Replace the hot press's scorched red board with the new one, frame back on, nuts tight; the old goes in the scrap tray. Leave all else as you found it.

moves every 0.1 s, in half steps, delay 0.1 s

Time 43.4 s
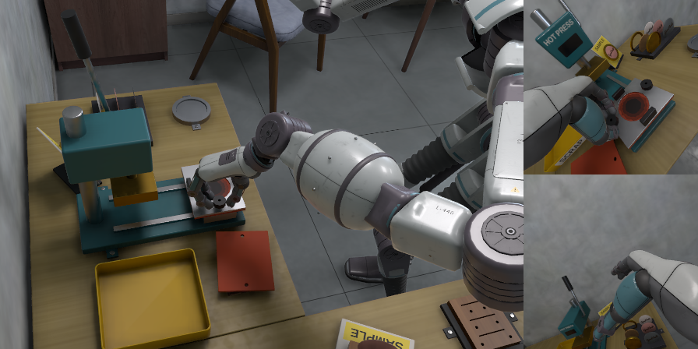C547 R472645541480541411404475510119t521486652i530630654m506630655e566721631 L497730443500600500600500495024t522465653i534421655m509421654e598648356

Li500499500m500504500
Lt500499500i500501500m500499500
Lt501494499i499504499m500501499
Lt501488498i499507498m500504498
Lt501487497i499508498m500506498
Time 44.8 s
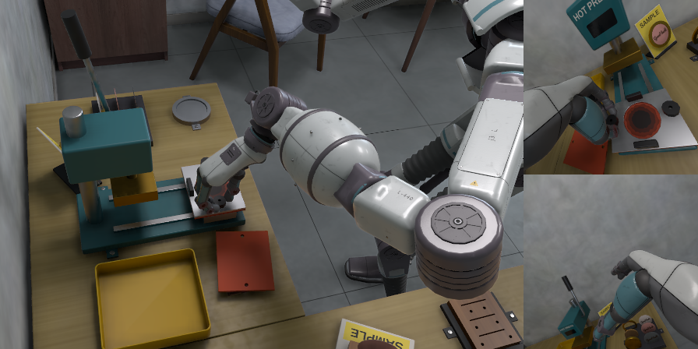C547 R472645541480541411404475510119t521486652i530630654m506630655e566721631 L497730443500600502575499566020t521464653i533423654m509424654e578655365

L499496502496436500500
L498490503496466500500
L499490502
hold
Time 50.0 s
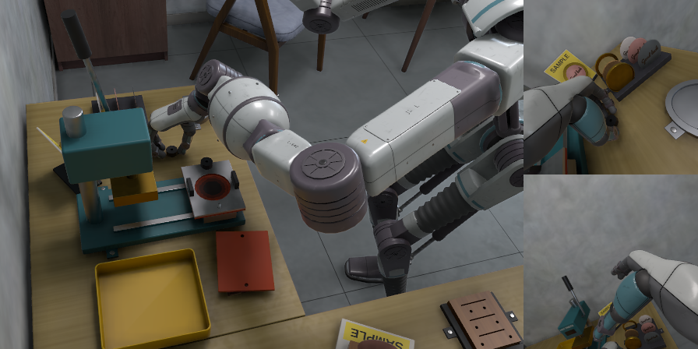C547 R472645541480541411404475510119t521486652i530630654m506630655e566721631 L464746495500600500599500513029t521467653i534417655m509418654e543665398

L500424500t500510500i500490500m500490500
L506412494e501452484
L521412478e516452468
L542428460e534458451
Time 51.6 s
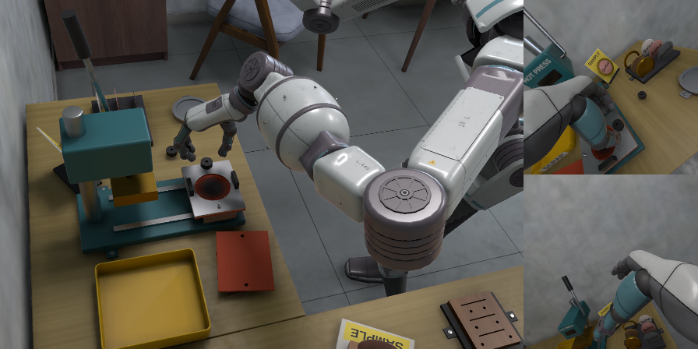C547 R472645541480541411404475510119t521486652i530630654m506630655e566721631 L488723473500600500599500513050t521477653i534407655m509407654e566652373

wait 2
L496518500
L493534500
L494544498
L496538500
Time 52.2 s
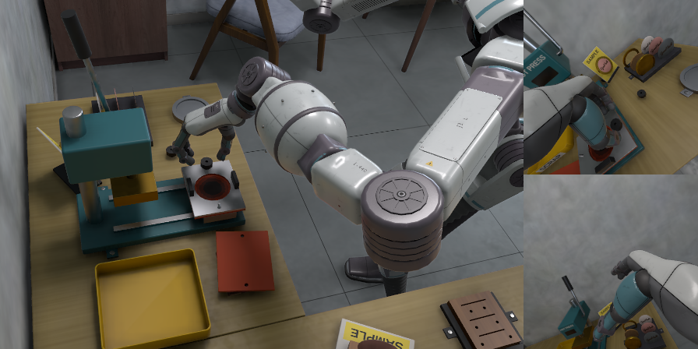C547 R472645541480541411404475510119t521486652i530630654m506630655e566721631 L487728473500600500599500513050t521477653i534407655m509407654e566654373

L491524499
L488510500
L487500499e494494501
L486500500e493492503
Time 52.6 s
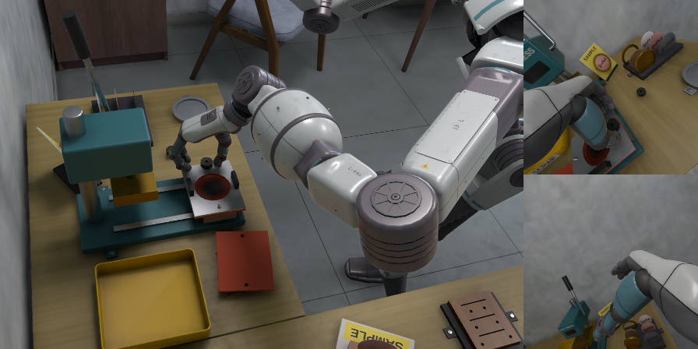C547 R472645541480541411404475510119t521486652i530630654m506630655e566721631 L485731472500600500599500513051t521478653i534407655m509407654e565655374

L481500511
L476498523t500498500
L470500521t501494500
L462500511t502491500
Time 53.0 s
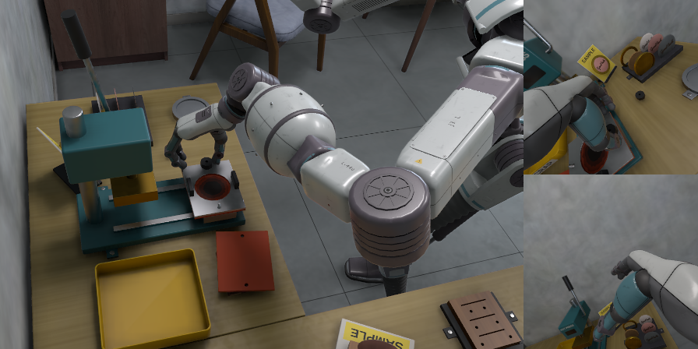C547 R473645541480541411404475510119t521486652i530630654m506630655e566721631 L481731476501600500599499513057t521484653i534407655m509407654e561655377

L462500492t500490500
L468500475t498489499
L483500460t495491499
L499502457
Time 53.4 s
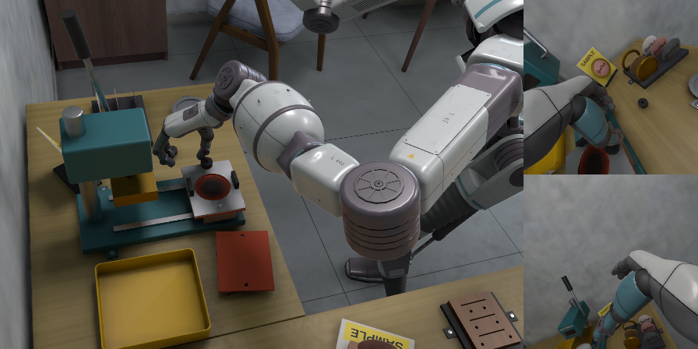C547 R472645542480541411404475510119t521486652i530630654m506630655e566721631 L475731473500600500599500513044t527471653i534407655m509407654e560655378

L518502461t491501500
L531502474t493506500
L537502490t495509501
L535502508t498511501
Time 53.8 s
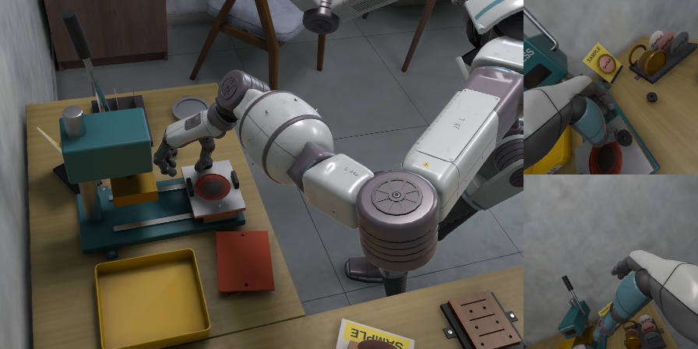C547 R472645541480541411404475510119t521486652i530630654m506630655e566721631 L479731467500600500599500513042t517470652i534407655m509407654e566654373

L528500523t501510501
L516500534t504509501
L501500539t507506501e471498519
L486502536t508501501e468502524
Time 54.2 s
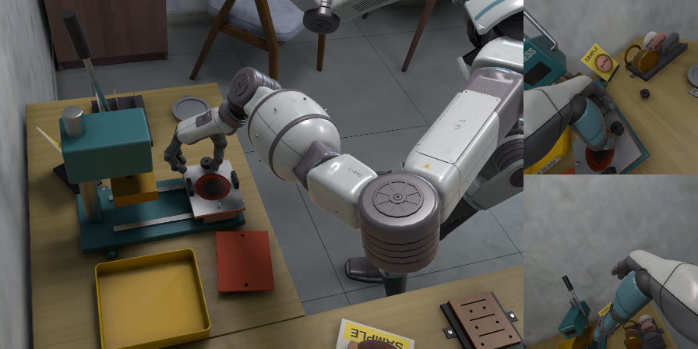C547 R472645541480541411404475510119t521486652i530630654m506630655e566721631 L483731472500600500599500513057t515484653i534407655m509407654e564655375

L472500525t509497501e472502522
L465500511t506494500e480502516
L465502492t504491500e491498506
L470502476t500489499
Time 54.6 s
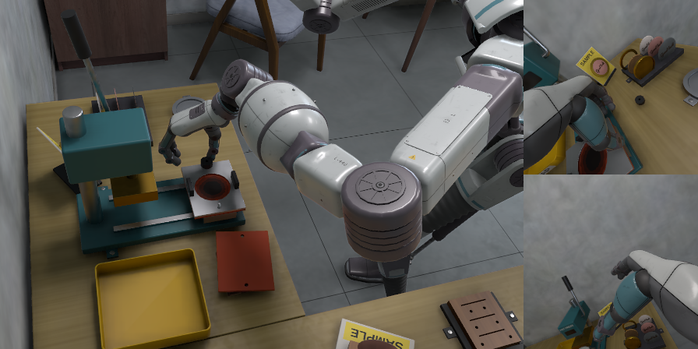C547 R472645542480541411404475510119t521486652i530630654m506630655e566721631 L477731476501600500599499513057t527484654i534407655m509407654e559655379

L483502463t497490499
L498500458t493492499
L516502460t490498500
L530504472t489504500
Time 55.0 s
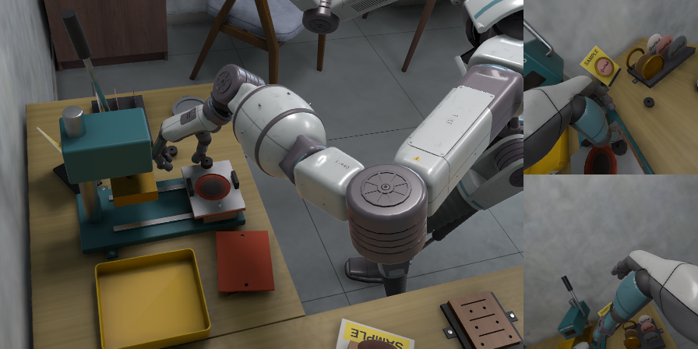C547 R472645542480541411404475510119t521486652i530630654m506630655e566721631 L475730469500600500599500513040t526467652i534407655m509407654e563654375

L540504490t491509501
L538502508t494512501
L530500524t498512501
L518500535t502511501
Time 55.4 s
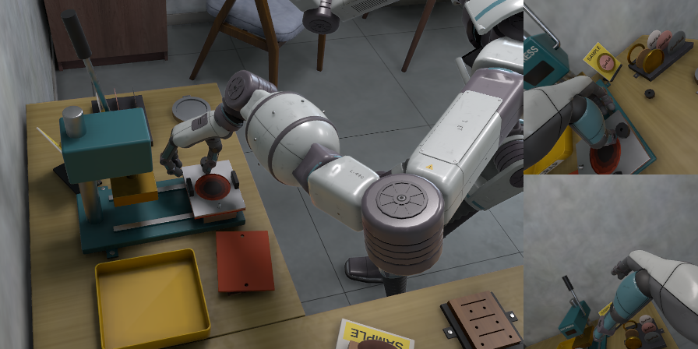C547 R472645541480541411404475510119t521486652i530630654m506630655e566721631 L482731469500600500599500513048t514475652i534407655m509407654e566654373

L501502539t505507501
L486502536t508503501
L472500525t508498501
L465500511t507494501e478496517
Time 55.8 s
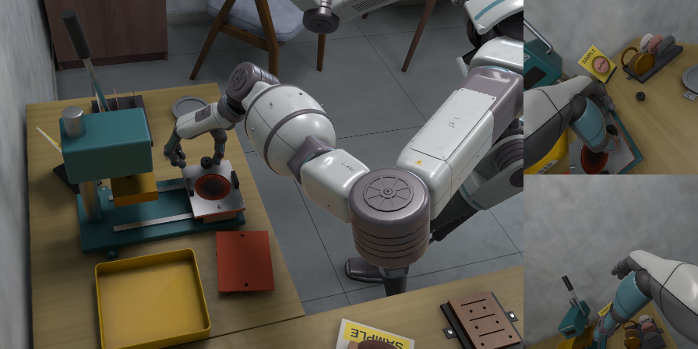C547 R472645542480541411404475510119t521486652i530630654m506630655e566721631 L481731476500600500599500512060t520487653i534407655m509407654e561656377

L465500492t504491500e491494506
L470500476t501488500e503490495
L483502463t497489499
L498502458t493491499
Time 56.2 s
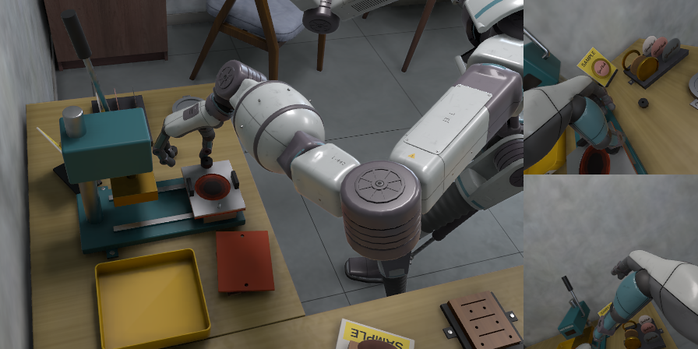C547 R472645542480541411404475510119t521486652i530630654m506630655e566721631 L475730474500600500599500513051t532478654i534407655m509407654e560654378

L514502459t490494499
L529502469t488502500
L539504487t490508501
L541504507t493512501
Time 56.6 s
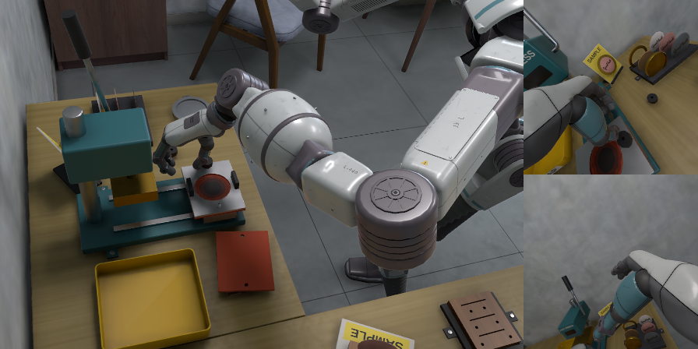C547 R472645541480541411404475510119t521486652i530630654m506630655e566721631 L479730467500600500599500513040t519467652i534407655m509407654e566654373

L530502527t497512501
L516500534t501511501
L500500538t505508501
L485500535t507503501
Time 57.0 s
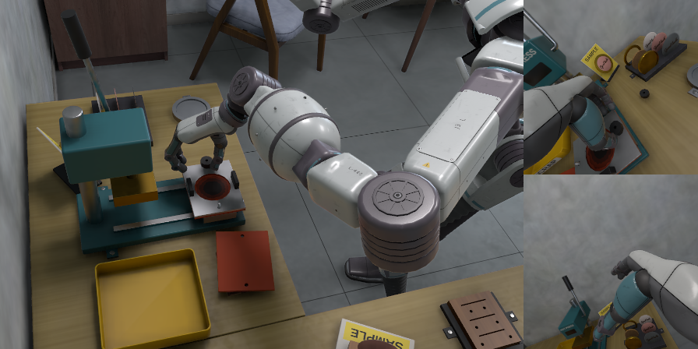C547 R472645541480541411404475510119t521486652i530630654m506630655e566721631 L483730472500600500599500513056t513483653i534407655m509407654e564655375

L472500525t509498501
L465500511t508493501
L465502492t505490500
L470502476t501488500
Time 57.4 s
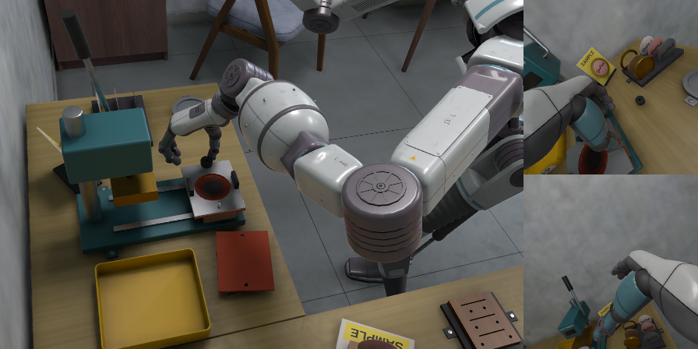C547 R472645542480541411404475510119t521486652i530630654m506630655e566721631 L477730476501600500599499513058t526485654i534407655m509407654e559655378

L480502461t498488499
L492500452t493490499
L513502449e540490466
L532502457t489503500e543488466
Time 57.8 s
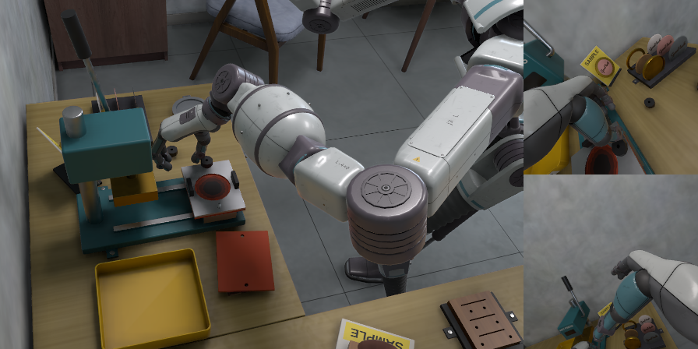C547 R472645542480541411404475510119t521486652i530630654m506630655e566721631 L475730468500600500599500513041t526468652i534407655m509407654e563654375

L549502479t492507500
L554500504t495507500
L549498534t500505500
L537496550500500500500t503503501
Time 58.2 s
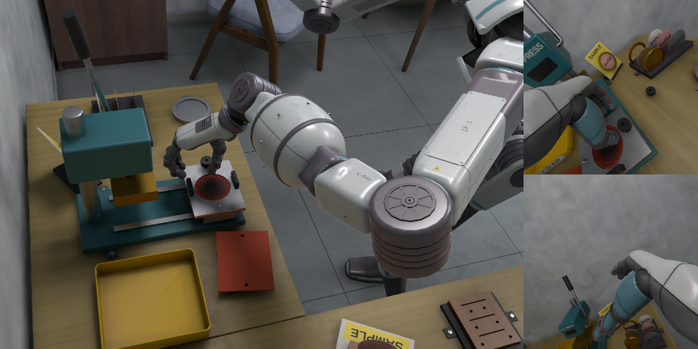C547 R472645541480541411404475510119t521486652i530630654m506630655e566721631 L485730468500600500599500513049t518476653i534407655m509407654e569654371

L520498539
hold
hold
L501500498
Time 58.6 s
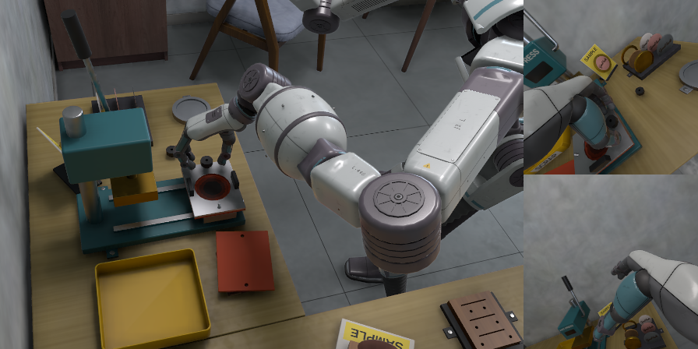C547 R472645542480541411404475510119t521486652i530630654m506630655e566721631 L488730473500600500599500513050t521477653i534407655m509407654e566655373

hold
L500500500500516500500t500496500i499504500m500503500
L500500500500544500500t500494500i499506500m500507500
L501500498500566500500i500506500m500505500e542476468
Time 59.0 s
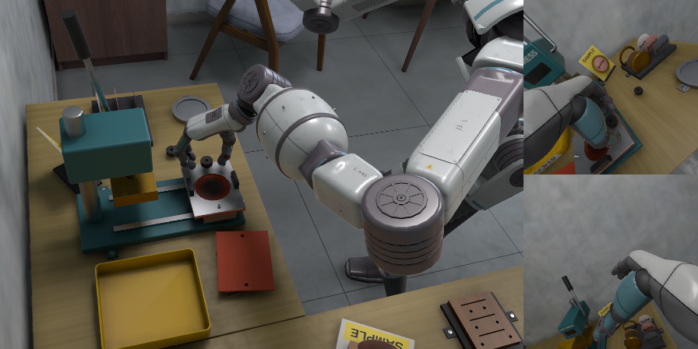C547 R472645542480541411404475510119t521486652i530630654m506630655e566721631 L488730473500600500600500500044t521474654i533410655m509410654e568654371

L501498498503574499500t500495500i500506500m500505500
L497498498503560499500t500496500i500505500m500504500
L497500498502532501500t500499500i500501500m501500500
Lt500495499i500503499m500502499
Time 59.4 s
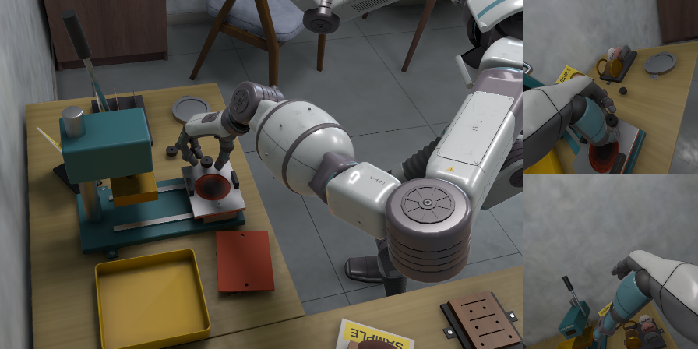C547 R472645541480541411404475510119t521486652i530630654m506630655e566721631 L488730472500600499592500462034t522469654i533416655m509415654e574650367

Lt500499500i500501500m500501500
Lt500497499i500502500
Lt499500500m500500501
Lt500496500i500504500m500503500
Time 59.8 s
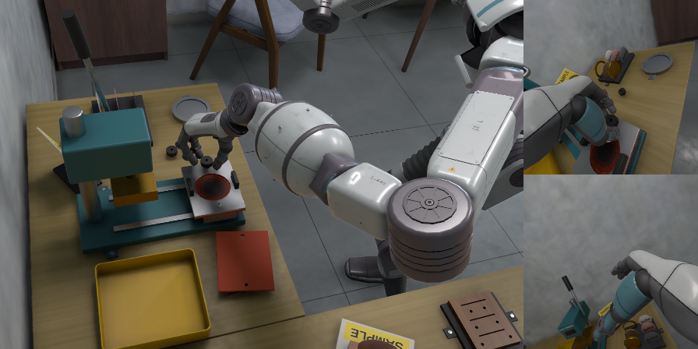C547 R472645541480541411404475510119t521486652i530630654m506630655e566721631 L488730472499600500592500461030t522467653i534417655m509416654e574650367

Li500505500m500505500
Lt500496500i500505500m500505500
Lt500501500i500506500m500505500
Li500500499m500505500
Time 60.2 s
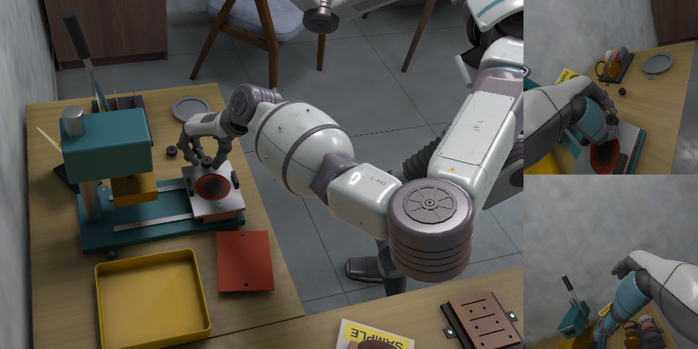C547 R472645541480541411404475510119t521486652i530630654m506630655e566721631 L488730472499600500592500461023t521465653i534421655m509421655e574650367

Li500500499m500505500
Lm500505500
Lt500495499i499505500m500501499
Lt501491498i499506499m500503498
L502500501501494498500t501487497i499508498m500505497
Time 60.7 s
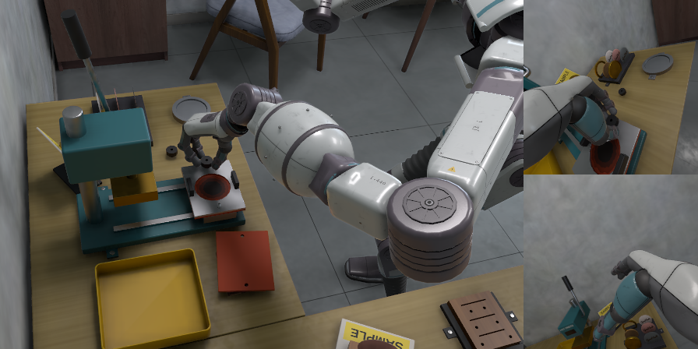C547 R472645541480541411404475510119t521486652i530630654m506630655e566721631 L488730472499600500592501461021t521465653i534422655m509424655e574650367

L502500501501468498500t501490498i499506498m500505498
L502500501500438500500e471516519
L502500501499418502500t502490498i499507498
L501498503497414501500t502488497i499508498m499506498
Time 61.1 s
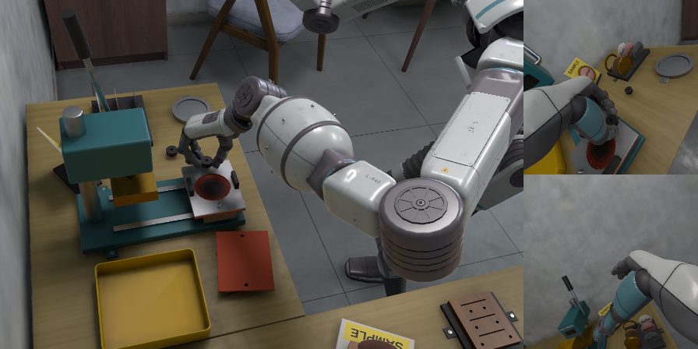C547 R472645541480541411404475510119t521486652i530630654m506630655e566721631 L488730472500600501600500496020t521464653i534423655m509424654e570653370

L501498503497414501500
L501498503497414501500e428522561
L501498503497414501500t502487497
L498498503497414501500
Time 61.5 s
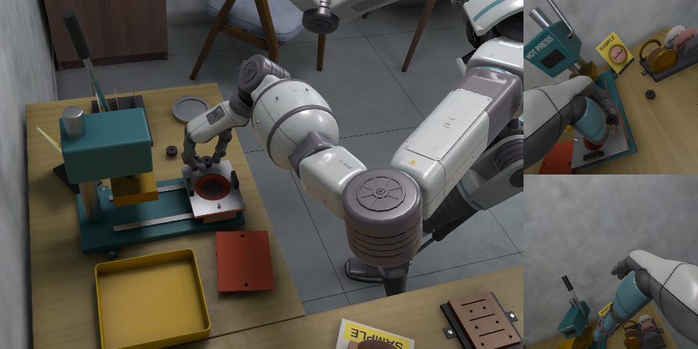C547 R472645541480541411404475510119t521486652i530630654m506630655e566721631 L488730473500600501585500553020t521464653i534423655m508425654e557658381

L498498503497414498500e429508571
L498496503497420498500e427472570
L498492503496448500500e446456551
L498488503497478501500e473462523
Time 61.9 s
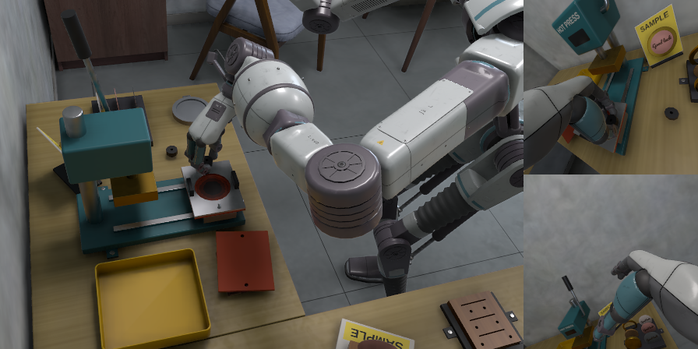C547 R472645541480541411404475510119t521486652i530630654m506630655e566721631 L488730473500600501548500588020t521464653i534423655m508425654e545656393

hold
L500494500
hold
L497498501t501490497m500504498
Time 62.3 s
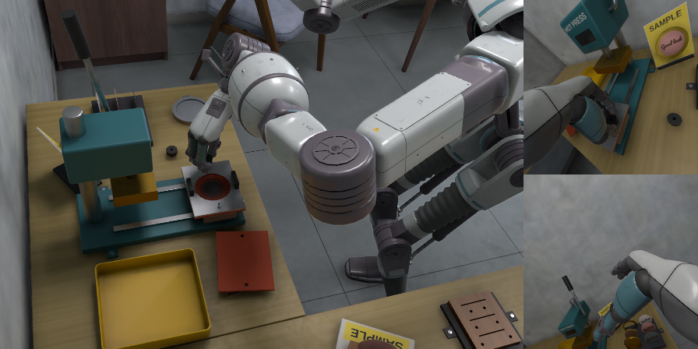C547 R472645541480541411404475510119t521486652i530630654m506630655e566721631 L488728473499600500547500588019t521464653i534423655m508425654e544653393

Lt501492498i499506498m500503499
L500494500
L500486500t501491498e496482502
L500480500t501489497i499507498m500504498e494468501
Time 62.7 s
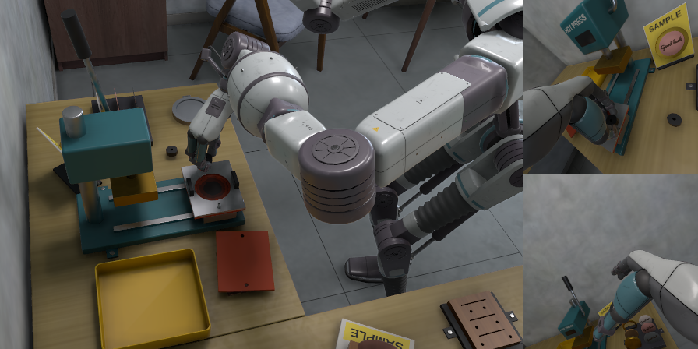C547 R472645541480541411404475510119t521486652i530630654m506630655e566721631 L488727473500600500547500588020t521464653i534423655m508425654e544652393

L500478500t501492498i499506498m500503499e493462503
L497482501498504499500e496468500
L491482504500510500500
L486490507500520500500t501491498
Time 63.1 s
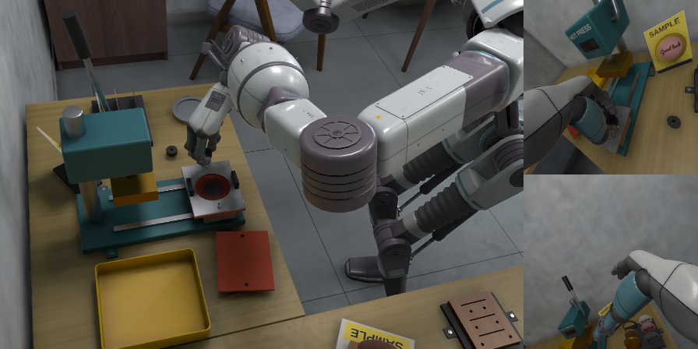C547 R472645542480541411404475510119t521486652i530630654m506630655e566721631 L487723473500600500549500587020t521464653i534423654m508425654e543646394

L479494510500530500500
L474498512500536500500
L472500511500538500500t501490497i499507498
L474502512501538498500t501488497m500504498
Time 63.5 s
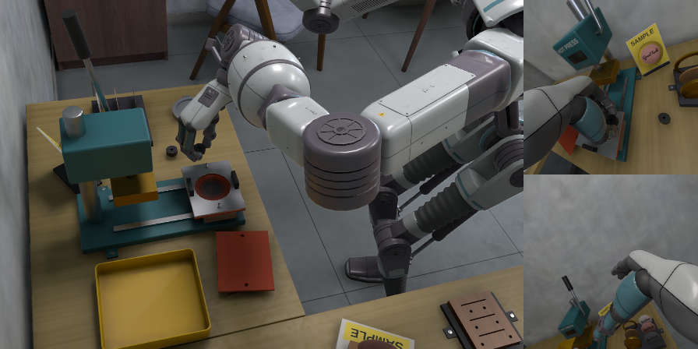C547 R472645541480541411404475510119t521486652i530630654m506630655e566721631 L482722475500600499568501573020t521464653i534423654m508425654e544644392

L473500513503538499500t501487497i498508498
L471500512502538501500
L471500512502540501500
L471500512502540501500i499509497
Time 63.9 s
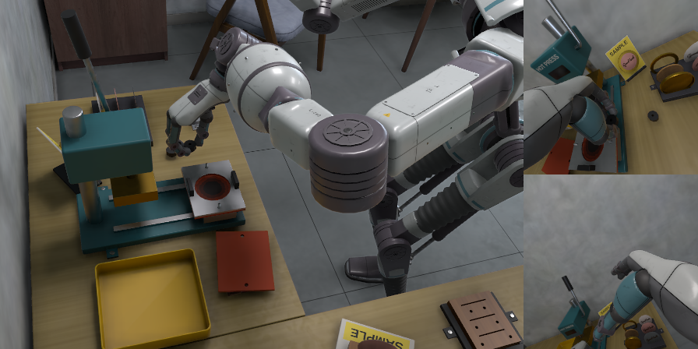C547 R472645541480541411404475510119t521486652i530630654m506630655e566721631 L476723478500600499585500553020t521464653i534423655m508425654e546642390

L471498512502538501500
L471502512502538501500
L471502512502538501500
L474522512502536501500e507502493
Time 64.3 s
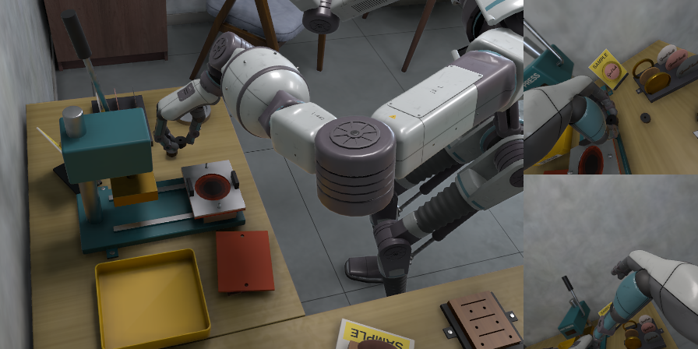C547 R472645541480541411404475510119t521486652i530630654m506630655e566721631 L470723481500600499596500528019t521464653i534424654m508425654e548641388

L474556512502530501500e500516500
L479586510503520499500
L484598506503510499500
L491586504
